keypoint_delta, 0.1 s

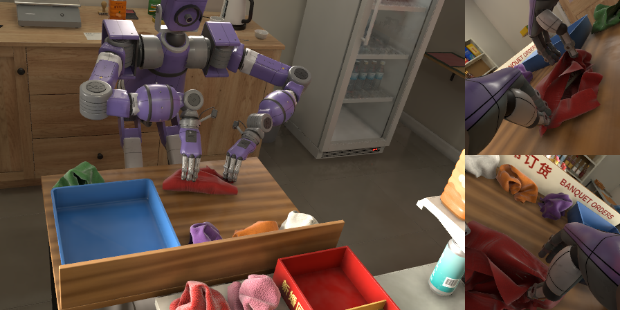R 3 861 1282, 0 100 0, 16 0 -99, 53, tips 15 12 125, 21 81 127, 4 80 126, -12 81 122. L 126 899 1336, -17 93 -34, 41 38 83, 0, tips 13 -41 125, 21 -51 126, 3 -48 126, -12 -47 121. Base. Camera 927, 8 52 85, 99 -16 0

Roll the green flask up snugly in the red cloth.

R501499498497501516502501482t500492500i500509499m500509499r500509499 L500500500t503482494i499511496m502505497r500499500 B500500500
